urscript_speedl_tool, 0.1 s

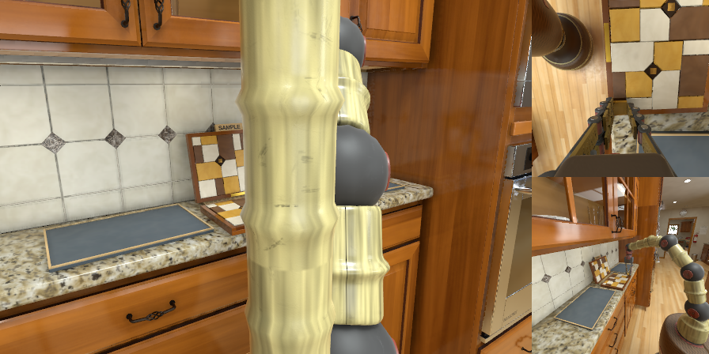R 133 291 992, 0 100 0, -52 0 85, 26. Base. Camera 351, 0 23 97, 100 2 0

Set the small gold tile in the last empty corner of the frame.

speedl(in_tool([0.001, 0.003, 0.020, 0.01, 0.00, 0.04]), a=5)
rq_move(214)
set_base([0.000, 0.000, 0.00])
